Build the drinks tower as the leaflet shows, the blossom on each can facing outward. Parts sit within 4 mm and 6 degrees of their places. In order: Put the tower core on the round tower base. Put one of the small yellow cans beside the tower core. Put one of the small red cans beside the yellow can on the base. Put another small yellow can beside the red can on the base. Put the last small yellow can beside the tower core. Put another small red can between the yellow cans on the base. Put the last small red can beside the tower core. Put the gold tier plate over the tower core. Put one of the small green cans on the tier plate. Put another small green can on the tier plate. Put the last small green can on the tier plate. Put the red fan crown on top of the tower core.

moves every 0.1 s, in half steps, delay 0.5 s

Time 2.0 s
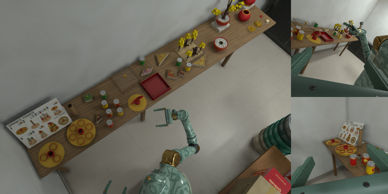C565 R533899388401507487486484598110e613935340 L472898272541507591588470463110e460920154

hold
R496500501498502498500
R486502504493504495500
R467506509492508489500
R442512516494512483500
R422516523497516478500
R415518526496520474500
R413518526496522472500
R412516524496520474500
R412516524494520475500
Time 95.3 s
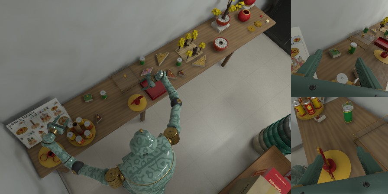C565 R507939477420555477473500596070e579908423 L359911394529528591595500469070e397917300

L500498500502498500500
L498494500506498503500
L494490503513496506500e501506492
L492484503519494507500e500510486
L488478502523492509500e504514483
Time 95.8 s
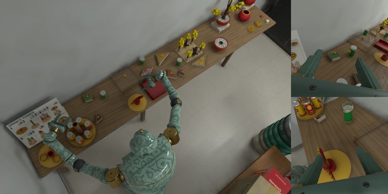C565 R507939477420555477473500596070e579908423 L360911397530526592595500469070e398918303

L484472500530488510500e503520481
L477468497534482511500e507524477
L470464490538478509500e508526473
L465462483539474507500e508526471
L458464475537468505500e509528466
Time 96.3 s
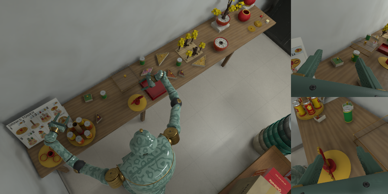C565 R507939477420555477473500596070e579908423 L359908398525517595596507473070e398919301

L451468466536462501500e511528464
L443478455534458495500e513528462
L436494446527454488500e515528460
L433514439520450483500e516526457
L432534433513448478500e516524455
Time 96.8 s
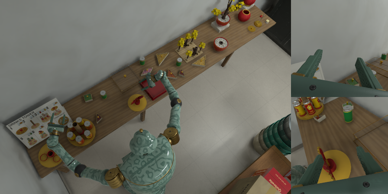C565 R507939477420555477473500596070e579908423 L351899395505487599598520497070e400925295

L436558430502450471500
L442582429493454465500
L451600424487456461500e518518457
L461616421478458459500e520518457
L475626419472464457500e518514457
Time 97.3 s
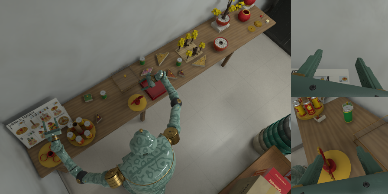C565 R507939477420555477473500596070e579908423 L335898382463466586591507542070e403932284

L489630417468468458500e516510457
L501626417468474458500e517508459
L511614420469478462500e515506464
L520602425469482466500e514504468
L523586432472488470500e512502472
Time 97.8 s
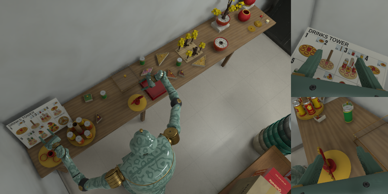C565 R507939477420555477473500596070e579908423 L321924362424495565565488575070e407937272

L524570442476492473500e509500477
L520552453481494478500e506498483
L516536468486496486500
L510518483491498491500
L505506493
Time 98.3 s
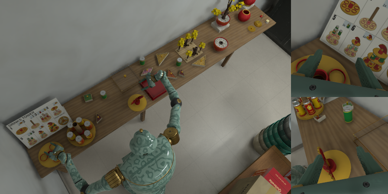C565 R507939477420555477473500596070e579908423 L323955341419539544545494589070e412939261

L502500498
hold
hold
L481516509500498500497
L464536515
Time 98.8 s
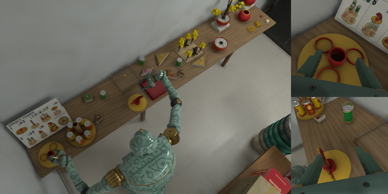C565 R507939477420555477473500596070e579908423 L327966332424556534541500591070e413939256

L460548518
L466548515
L475540509
L485528506500498502500
L492514503
L498504500500500500500
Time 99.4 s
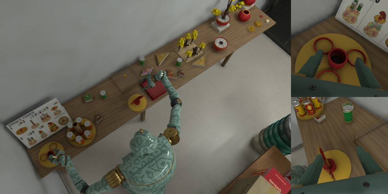C565 R507939477420555477473500596070e579908423 L323970334424556533540500591067e412939260

hold
L500500498500500500480
hold
hold
hold
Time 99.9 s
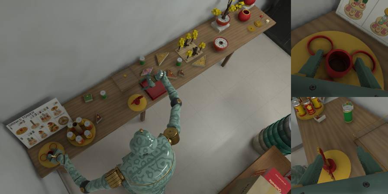C565 R507939477420555477473500596070e579908423 L317979337424556533539500592067e411940268

hold
L502498500500500500496
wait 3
L502472500500500500504
L506444501e496494486
L517418508e496492482
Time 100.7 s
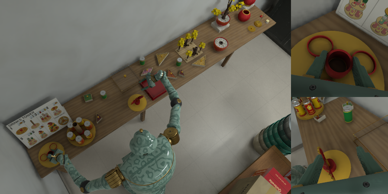C565 R507939477420555477473500596070e579908423 L317979337424556533540500592051e410940268

L526404513e494490485
L529396522500502500500e489486493
L528394530502506500500e485484506
L527394537502506500500
L528396543500506500500
L531400548500508500500
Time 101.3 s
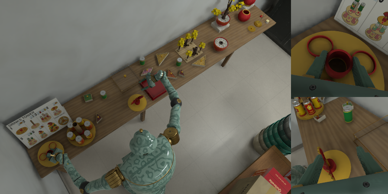C565 R507939477420555477473500596070e579908423 L319969337424556533540500592051e410939266

L536404554500510502500
L546414556500510500500e485490555
L557422559502508500500
L565434564502508500500
L574442565500510500500
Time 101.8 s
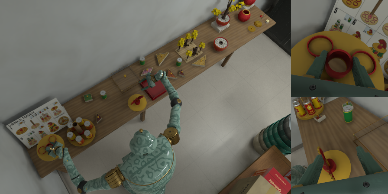C565 R507939477420555477473500596070e579908423 L327942346426556536543500590051e405934268

L580452566500512500500
L584462567500512500500e515502567
L586472571500516500500e519504566
L586480569502522500500e520504554
L581496558502522500500
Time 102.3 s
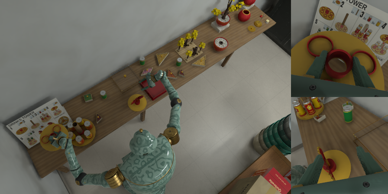C565 R507939477420555477473500596070e579908423 L340920361429556542551500586051e402931283

L569508543500516500500
L550522523500510500500
L528526510
L510518503
hold
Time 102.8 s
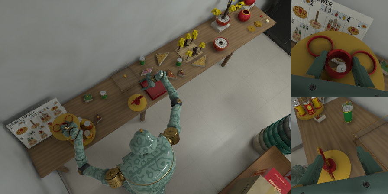C565 R507939477420555477473500596070e579908423 L363911379435556552562500578051e405931300

hold
hold
L503498495500500500506
L505500493
L503510495
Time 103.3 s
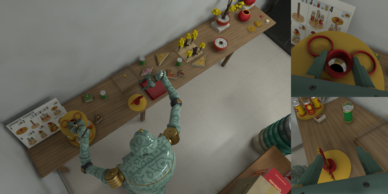C565 R507939477420555477473500596070e579908423 L375915386440556557569500573051e409934302

L502520498
L502520500
L502514500
L502514498
L502518498
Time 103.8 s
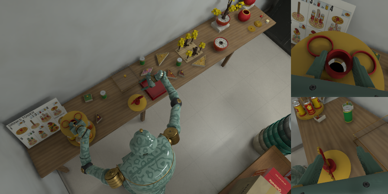C565 R507939477420555477473500596070e579908423 L375916385440556557569500573051e409935301

L500530500
L500544500e509518479
L500556498e512522472
L500564498e512520470
L500568498
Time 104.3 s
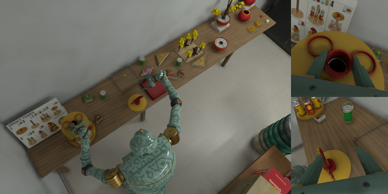C565 R507939477420555477473500596070e579908423 L375921385440556557569500573051e409936298

L502566498
L502560498
L500552498
L500536500
L502528500
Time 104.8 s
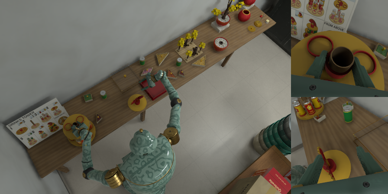C565 R507939477420555477473500596070e579908423 L375935385440556557569500573051e412941292

L502516500
L502508498
hold
hold
L500506500500500500510
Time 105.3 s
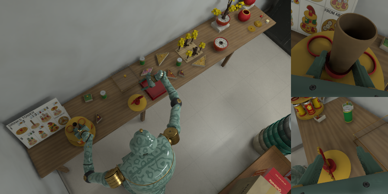C565 R507939477420555477473500596070e579908423 L375949385440556557569500573051e414943286

L500506500500500500505
hold
hold
L502496498
L502492498
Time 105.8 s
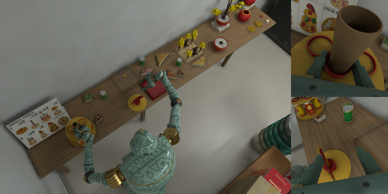C565 R507939477420555477473500596070e579908423 L375951385439555557569500573051e414944286

L500490498500500500512
L500492500
hold
hold
hold
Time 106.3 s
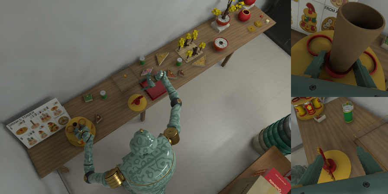C565 R507939477420555477473500596070e579908423 L375951385439555557569500573056e414944286

hold
L509480491
L517462479
L523462462
L521474447e507506461
L506482426e501500433
L486488411502500502500e489484409
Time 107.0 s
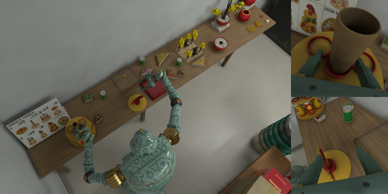C565 R507939477420555477473500596070e579908423 L375950385439555557569500573068e414944286

L463488406e481468394
L447486408500500502500e479452392
L434488416e478440400
L427490425e482438414
L421492438500500500500e485444435
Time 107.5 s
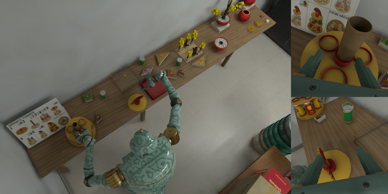C565 R507939477420555477473500596070e579907423 L379943374440555557569500573068e414944277

L421494454e486454459
L432496475e486468484
L448494491e488482502
L471496498500500500500
hold
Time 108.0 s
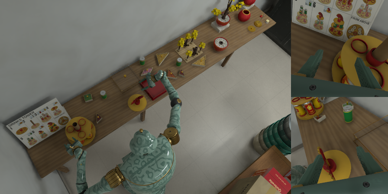C565 R507939477420555477473500596070e579908423 L367940353439554558569500572068e409931250

hold
hold
hold
hold
B500499501
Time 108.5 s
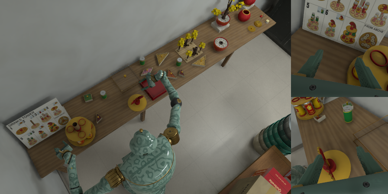C565 R507939477420555477473500596070e579908423 L349939345439554558569500572068e406923246

L500498500 B499496504
B497491509
B495486514
B493482518
B492478523
B491474527
B490469531
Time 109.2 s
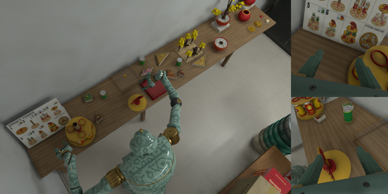C565 R506939477420555477472500596070e579908424 L349939344439554558569500572068e406923245

B488465535
B487462539
B487459542
B486456545
B485454547
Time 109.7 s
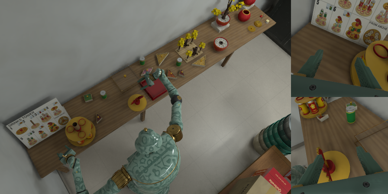C565 R503939479422555471465500594070e580908431 L357939334435554553563500578068e421923240

B484450550
B484449552
B483448553
B483446554
B483445555
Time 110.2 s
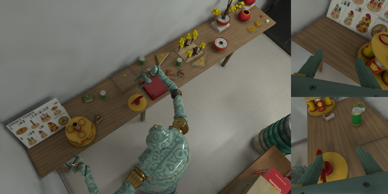C565 R498939481427555459452500587070e581908445 L374939316428554543551500586068e452923233

B483445556
B483445556
B483446555
B483447554
B483448552
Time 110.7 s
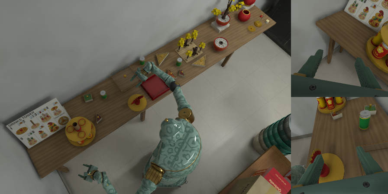C565 R490939483436555446435500576070e578908463 L401939297421554528533500594068e493923230

B484450550
B485452549
B486455547
B486457544
B486460540
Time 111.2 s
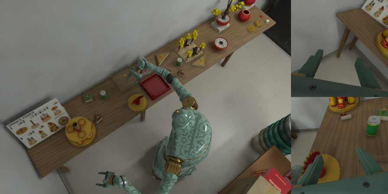C565 R482939483448555435422500563070e571908482 L430939284417554512515500599068e538923236

B487463537
B489467533
B491471530
B492476525
B493480520
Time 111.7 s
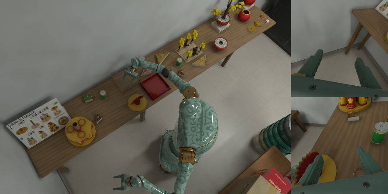C565 R474939481462555426411500546070e563908497 L462939276416554496495500600068e573923249

B494484516
B496489512
B498493507
hold
hold
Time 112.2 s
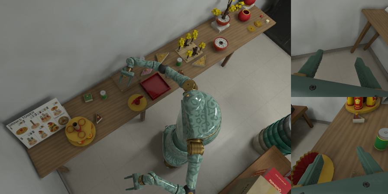C565 R469939480471555421406500535070e556908506 L483939274417554485483500598068e596923261

hold
hold
hold
R500472500496500501500 L499498524
R500446500494500503500 L499500549
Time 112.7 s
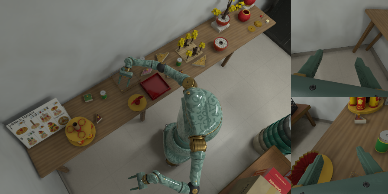C565 R468939479474555420405500531070e553908509 L489939274418554482479500598068e603923266

R502438500494500503500 L499500569
R502446498494500503500 L499500579e470538530
R500466500 L498500571e470538530
R500488500498500500500 L499500553e477528523
L500500528e487514512
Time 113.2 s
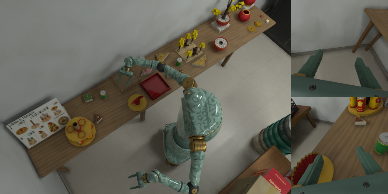C565 R467935479474553420405500531070e553907509 L489939278418554482479500598068e602924266

L501498510500502500500e497504505
hold
R502500500
hold
hold
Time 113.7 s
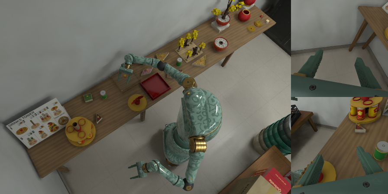C565 R467926479473550418405500532070e554904511 L488939294418554482479500598068e595932273

L500500498
hold
hold
hold
hold
R502504502498500500500 L502500500
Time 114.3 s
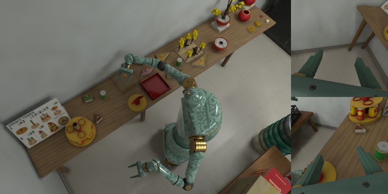C565 R468926479473550418405500531070e554904511 L488939295418554483480500598068e595933273

R503510506498504498500
R504518512495508497500e512520502
R507524519494512497500e519530503
R509534525494514497500e525536505
R513538535493518495500e531538508
R516544544491522493500e538542509
R520546556491526493500e546544510
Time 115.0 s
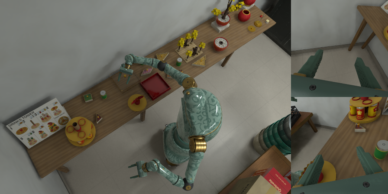C565 R468928480472549418406501533070e554905511 L488939295418554483480500598068e595933273

R526548569493532493500e554544513
R534546582495534493500e563540516
R541546595497538492500e569538517
R549542606499540492500e573532516
R556534613503540494500e575524514
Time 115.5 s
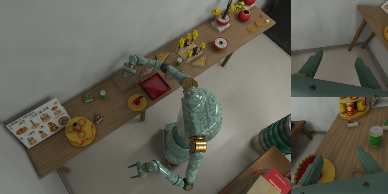C565 R471938489460545420413508548070e561914513 L488939295418554483480500598068e595933273

R563528621505540493500e575518514
R567518622507540495500e575510514
R572508623509540495500e575502514
R575496617511538494500e570496513
R574488609512534496500
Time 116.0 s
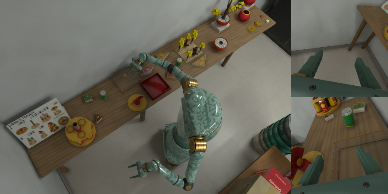C565 R482950514438546436435516574070e579925516 L488939295418554483480500598068e595933273

R568482598514530496500
R560476585514526496500
R552474572512522498500
R542476557510518501500
R530482540508514499500
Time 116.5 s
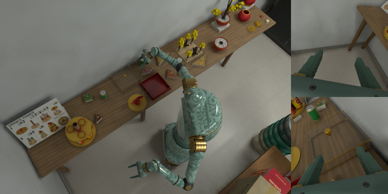C565 R501953546423553466467511594070e599927520 L488939295418554483480500598068e595933273

R517488524504508499500
R508494511
hold
hold
hold
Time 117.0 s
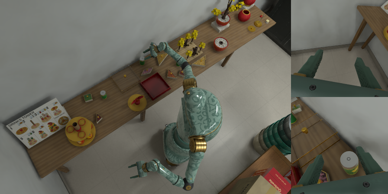C565 R515947566419557489487501599070e611924522 L488939295418554483480500598068e595933273

hold
hold
R502500498
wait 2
R498502500
R488524500
R478546501502500500500
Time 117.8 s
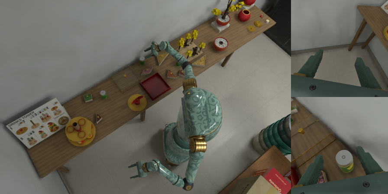C565 R517946568418557491489500599070e612923522 L488939295418554483480500598068e595933273

R472566500
R470574500
R472570500500502500500
R478564499
R486548498
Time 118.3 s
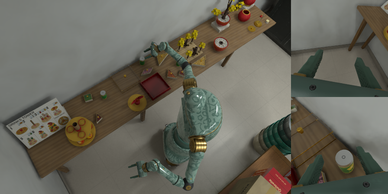C565 R515949568419557491489500599070e612924522 L488939295418554483480500598068e595933273

R492532499
R498516500
hold
R500500500
R500500500500500500479
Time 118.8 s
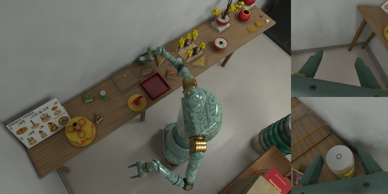C565 R508966568419557492490500599070e602928519 L488939295418554483480500598068e595933273

hold
hold
hold
hold
R502498500500500500495
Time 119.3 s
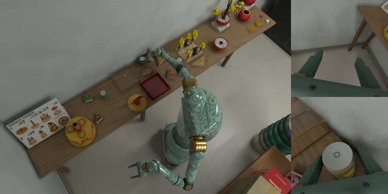C565 R507971568418557492490500599069e599929518 L488939295418554483480500598068e595933273

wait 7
R502472498500500500492
R501448492
R496440470500496500500
R488444445500492500500
R479450422500488500500e526504496
R475458405500486500500e517510494
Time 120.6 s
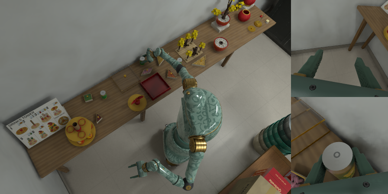C565 R507971568418557492490500599052e599929518 L488939295418554483480500598068e595933273

R472464397498484502500
R471466393498482502500
R471470393498482500500
R473472393500484500500
R473474393500484500500e485506496
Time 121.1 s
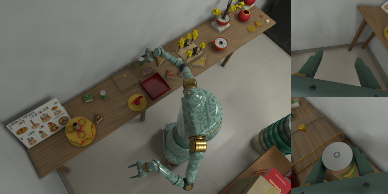C565 R504957554420558487484499599052e607928520 L488939295418554483480500598068e595933273

R473474391498484500500
R475478390498482502500
R477482390500482502500
R479486394500484500500
R480488402500484500500e467508492
